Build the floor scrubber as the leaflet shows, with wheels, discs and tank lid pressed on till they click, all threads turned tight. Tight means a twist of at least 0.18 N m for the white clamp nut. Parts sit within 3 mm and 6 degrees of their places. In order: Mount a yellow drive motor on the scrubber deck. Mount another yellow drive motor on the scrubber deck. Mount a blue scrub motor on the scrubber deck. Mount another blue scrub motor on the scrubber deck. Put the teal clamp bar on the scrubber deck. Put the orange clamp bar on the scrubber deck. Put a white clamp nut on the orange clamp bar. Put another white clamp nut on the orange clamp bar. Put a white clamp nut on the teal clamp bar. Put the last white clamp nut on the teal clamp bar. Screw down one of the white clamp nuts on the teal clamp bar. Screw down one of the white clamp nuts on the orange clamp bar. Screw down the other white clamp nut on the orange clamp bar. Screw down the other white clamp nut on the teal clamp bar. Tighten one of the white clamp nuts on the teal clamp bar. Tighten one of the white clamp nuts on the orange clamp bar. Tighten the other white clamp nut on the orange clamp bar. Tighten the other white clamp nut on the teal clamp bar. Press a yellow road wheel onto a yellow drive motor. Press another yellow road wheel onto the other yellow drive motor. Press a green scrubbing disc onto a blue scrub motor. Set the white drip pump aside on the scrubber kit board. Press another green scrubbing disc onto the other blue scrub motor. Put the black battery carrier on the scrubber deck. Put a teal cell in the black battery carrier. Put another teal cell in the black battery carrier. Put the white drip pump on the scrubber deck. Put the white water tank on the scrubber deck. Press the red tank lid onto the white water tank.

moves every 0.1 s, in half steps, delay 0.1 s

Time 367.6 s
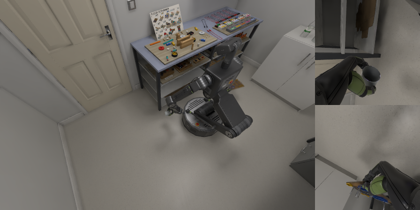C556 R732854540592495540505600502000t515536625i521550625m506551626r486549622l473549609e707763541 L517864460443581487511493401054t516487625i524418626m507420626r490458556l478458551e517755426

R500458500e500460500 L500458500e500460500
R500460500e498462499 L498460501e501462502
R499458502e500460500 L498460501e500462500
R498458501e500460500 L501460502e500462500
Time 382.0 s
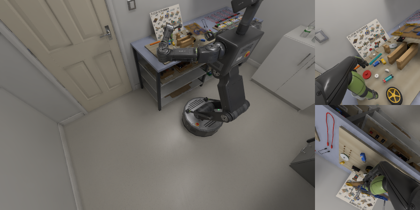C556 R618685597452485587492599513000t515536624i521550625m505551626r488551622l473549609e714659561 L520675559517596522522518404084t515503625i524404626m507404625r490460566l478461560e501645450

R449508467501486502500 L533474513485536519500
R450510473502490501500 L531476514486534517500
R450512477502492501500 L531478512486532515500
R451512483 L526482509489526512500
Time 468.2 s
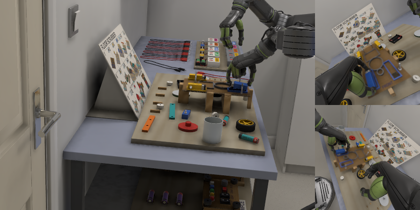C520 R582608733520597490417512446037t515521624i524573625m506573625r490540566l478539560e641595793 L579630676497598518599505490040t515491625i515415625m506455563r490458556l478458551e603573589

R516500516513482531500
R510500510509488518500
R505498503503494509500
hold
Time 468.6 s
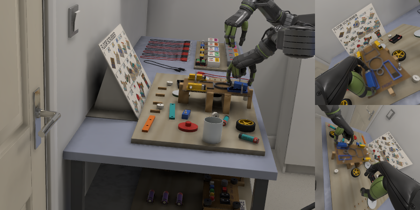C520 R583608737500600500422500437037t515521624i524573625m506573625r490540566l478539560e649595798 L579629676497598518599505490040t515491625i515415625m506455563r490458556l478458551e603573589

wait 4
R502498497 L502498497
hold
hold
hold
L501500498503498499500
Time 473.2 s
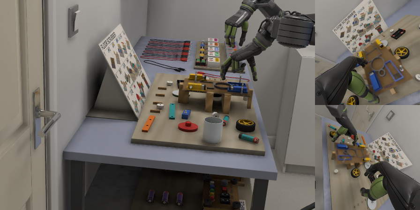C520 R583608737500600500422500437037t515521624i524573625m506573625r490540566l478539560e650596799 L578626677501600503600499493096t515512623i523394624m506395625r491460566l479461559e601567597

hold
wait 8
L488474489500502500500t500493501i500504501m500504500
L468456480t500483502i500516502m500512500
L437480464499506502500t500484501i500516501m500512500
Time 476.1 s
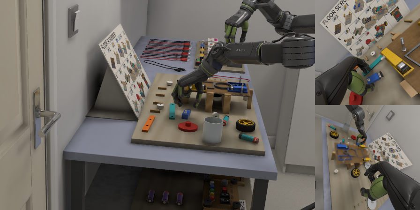C520 R583608737500600500422500437037t515521624i524573625m506573625r490540566l478539560e650596799 L531646652500600500598500478038t515480624i524427625m507427625r491460566l479461560e603581589

L502522497e499506504
L502520497
L500518500
L503514499
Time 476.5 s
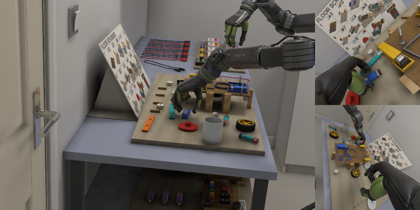C520 R583608737500600500422500437037t515521624i524573625m506573625r490540566l478539560e650595799 L531651652500600500597500475038t515480624i524427625m507427625r491460566l479461560e603583589

hold
hold
hold
Lt500495500i500504500m500504500
hold
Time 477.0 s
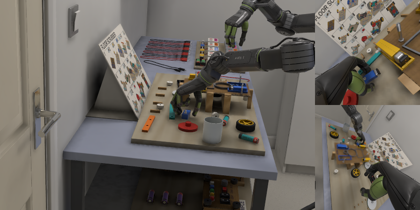C520 R583608737500600500422500437037t515521624i524573625m506573625r490540566l478539560e650595799 L531653652500600500597500475038t515480624i524427625m507427625r491460566l479461560e603584589

Lt500495500i499504500m500504500
Lt500496500i499504500m500504500
Lt500496500i500504500m500504500
Lt500496500i500504500m500504500
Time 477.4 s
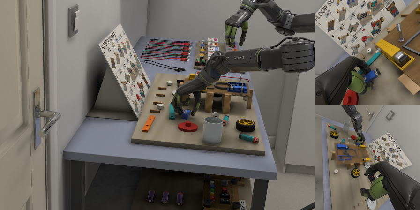C520 R583608737500600500422500437037t515521624i524573625m506573625r490540566l478539560e650595799 L531653652500600500597500475027t515474624i523432625m506432625r491460566l479461560e603584589

Lt500496500i500504500m500504500
Lt500496500i500504500m500504500
Lt500501500i500499500m500502500
Lt501493498i499503499m500503499l500500499
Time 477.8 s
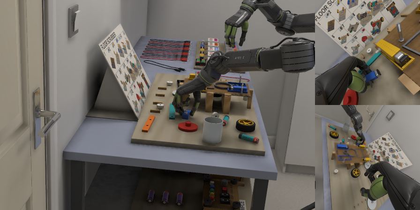C520 R583608737500600500422500437037t515521624i524573625m506573625r490540566l478539560e650595799 L531653652500600500597500475020t515471625i524436626m507436625r491460566l479461560e603584589

Lt501484495i499507498m499506497r500500497l500500497
Lt502478493i499510497m499509496l501500497
Lt502480493i499510497r500500497
Lt502480493i499511497m500510496r499500497l501499497
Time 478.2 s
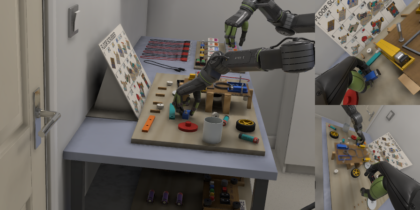C520 R583608737500600500422500437037t515521624i524573625m506573625r490540566l478539560e650595799 L531653652500600500597500475017t515469624i524437625m506437625r491460563l479461557e603584589

hold
Lr500500497l500500498
Lr500499497l500500498
Rt500499501i500502501m500499500
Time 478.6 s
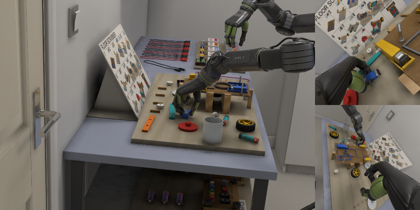C520 R583608737500600500422500437037t515521624i524573625m506573625r490540566l478539560e650595799 L531653652500600500597500475017t515469624i524437625m507437625r490460560l479460555e603584589

Rt499492502i498510502m499492496
Rt499481501i495521501m499478479 Lr500499498l500499498
Rt500473499i495527498m500472459
Rt501476497i494522496m501481460
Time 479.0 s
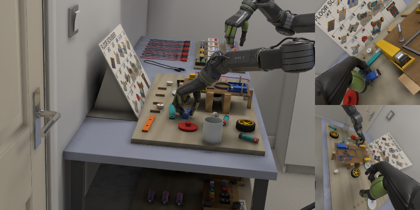C520 R583608737500600500422500437046t515512626i522584627m505561618r490540566l478539560e650595799 L531653652500600500597500475017t515469624i524437625m507437625r490459558l479460553e603584589

Rm501494476 Lr499499499l500499499
Rm501500489
Ri499501500
Rm500500497
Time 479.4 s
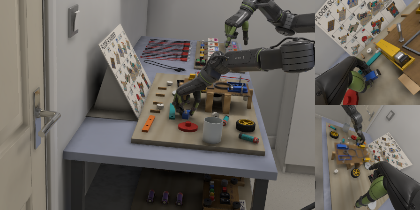C520 R583608737500600500422500437071t515489623i516606623m506543577r490540566l478539560e650595799 L531653652500600500597500475017t515469624i524437625m507437625r490458556l478459551e603584589

hold
hold
R500492493496504499500t500509501i500488502 L503462499501500498500
R496488485491508499500 L503424502505498493500
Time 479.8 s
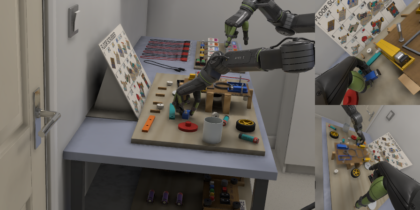C520 R583608737500600499422500437071t516488623i515605624m506543575r490540566l478539560e650595799 L531653652500600500597500475017t515469624i524437625m507437625r490458556l478458551e603584589

R493484478486510500500t500508501i500493501 L510408510518492478500
R491482474481512499500t500504501i500498501 L521414519531486463500
R490478472478516497500t500511501i500491501m500500498r500500499l501501498 L525430524536484454500
R487476469475518497500t500505500i500496500m500500499r500500501l501500500 L527448528537484453500
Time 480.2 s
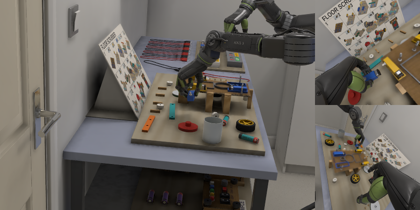C520 R581605732501599487417493444055t516499625i515594626m506543574r490540566l478539560e649596798 L534634655519597516597484481017t515469624i524437625m507437625r490458556l478458551e603578588

R487478469476518500500t500511500i500490500m500500498r500500498l501500498 L528460526538484451500
R487478467474520499500t499495499i499506499m500500501r500500501l500500501 L527462524538482451500
R489476466475520497500 L529466525538482451500e493510514
R489476466475518497500i500507499 L530466528540482452500
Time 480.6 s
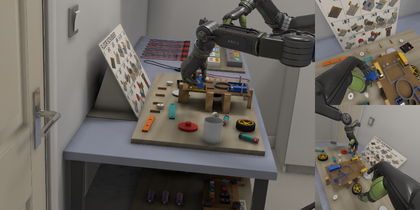C520 R578600724499595469410485459047t515504625i515590626m506543573r490540565l479539559e647598796 L541625662547576545588455484017t515469624i524437625m507437625r490458556l478458551e602579591

R489476466474518499500t500497500 L530466528539482454500
R489476466474518499500 L531466526538484451500
R488478465474518499500 L532470527538484451500
R487478467477518499500 L532470527537482453500
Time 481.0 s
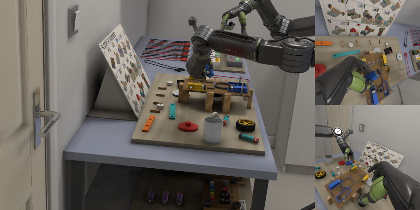C520 R575595716495587451405480475055t515499624i515594625m506543574r490540566l479539560e644601793 L548617669561539569569431477017t515469624i524437625m507437625r490458556l478458551e602584591

R489478466477518499500 L534468528538482451500
R491478467477518499500 L536468529540484452500
R491482467477518499500 L536470529539484454500
R489486466477518499500 L536470529537482453500
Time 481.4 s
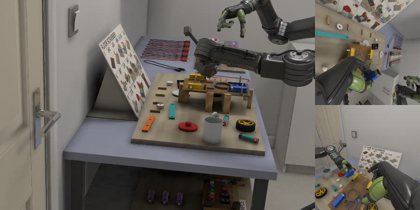C520 R572590709488577438403478492055t515499624i515594625m506543574r490540566l479539560e641604790 L555609676558495581545419463017t515469624i524437625m507437625r490458556l478458551e605592589

R490490462478516500500 L536470532537484453500e528564488
R490496462481512499500 L536470532536484454500e532580495
R489504463487510498500 L537474531535484456500e538586502
R491510467493506500500 L532478527532486461500t503481494i497511496r500499500e539578507
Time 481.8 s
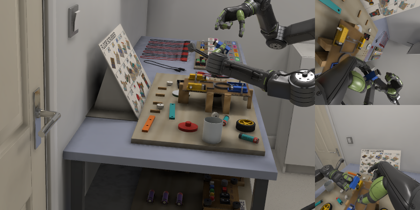C520 R568589701482567428402479505055t515499624i515594625m506543574r490540566l479539560e637608785 L562601683538455581522419445017t515469624i524437625m507437625r490458556l478458551e611606585

R497512473 L527492521526490469500e535568512
R498514482 L520506516519492476500e529556515
R500508490 L512506511511496488500e518534512
L505500503
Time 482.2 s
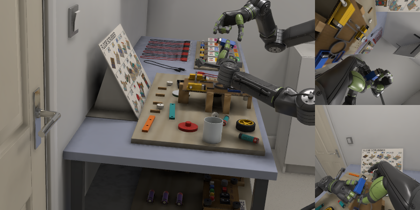C520 R567591695480565427402479508055t515499624i515594625m506543574r490540566l479539560e635611781 L566600687520436574509426433017t516469624i523437625m507437625r490457556l478458551e618620587

hold
L503500499500500500500
Lt501480493
hold
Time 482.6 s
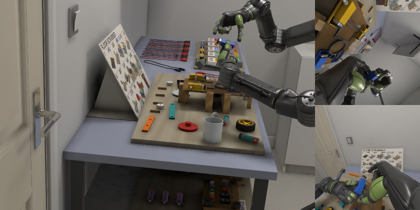C520 R567591695480565427402479508055t515499624i515594625m506543574r490540566l479539560e635611780 L566600687520435573509427432017t516469624i523437625m507437625r490457556l478458551e619622587

R502498501
hold
R502498501498502499500
hold
R503498499500500500500
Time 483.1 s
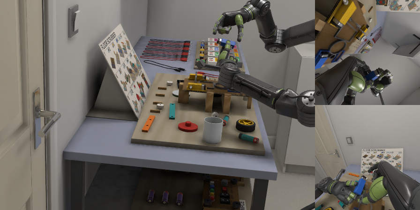C520 R567592696480565427402480508055t515499624i515594625m506543574r490540566l479539560e635611781 L566600687520435573509427432017t515469624i523437625m507437625r490457556l478458551e619622587

hold
R503502495
R505506489499500502500
R504510483
R501512484
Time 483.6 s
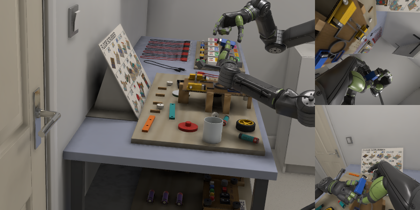C520 R567592695480565427403479508055t515499624i515594625m506543574r490540566l479539560e635612780 L566600687520435573509427432017t515469624i523437625m507437625r490457556l478458551e619622587

R499512484
R497512486
R501508488
R502502494
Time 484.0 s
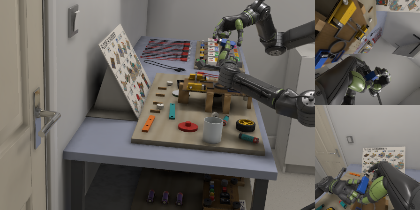C520 R566595691480565426403479508055t515499624i515594625m506543574r490540566l479539560e634614778 L566600687520435573509427432017t515469624i523437625m507437625r490457556l478458551e619622587

hold
hold
Rt500505500i500494500
Rt500511500i500488500
Rt500511500i500488500 Lt500480493i499510496
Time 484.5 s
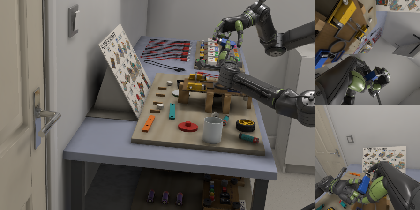C520 R566596691480565426403479508053t515500625i515592625m506543574r490540566l479539560e634615777 L566600687520435573509427432017t515469624i523437625m507437625r490457556l478458551e619622587

Rt500505500i499500500
Ri500497500m500500499r500500499
Rt501508500i501489500m500500497r500500497l500500497
Rt501514500i502482499l501500497
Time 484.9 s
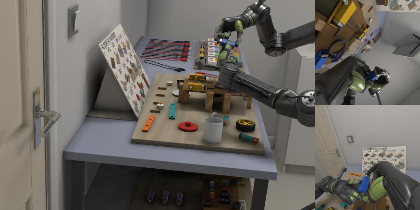C520 R566596691480565426403479508042t515508625i515587625m506543574r490540566l479539560e634615777 L566600687520435573509427432017t515469624i523437625m507437625r490457556l478458551e619622587

Rm500500497r500500497
Rt501516498i501481498m500500497r500500497l501501498
Rm500500497r500500497l501500498
Rm500500497r500500497l500500498
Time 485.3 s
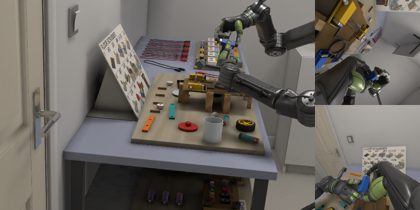C520 R566596691480565426403479508040t515509625i516585626m506543570r490540562l479540556e634615777 L566600687520435573509427432017t514469624i523437625m507437625r490457556l478458551e619622587

Rm500500497r500500497l500500498
hold
Rm500500497r500501498l500501498 Lt501485495i500508498m499507497
Lt500495499i500503499m500502499
L501498498t500501500i500499500m500499500
Rm500501498r499501499l500501499 Lt500503500i499497500m500497500
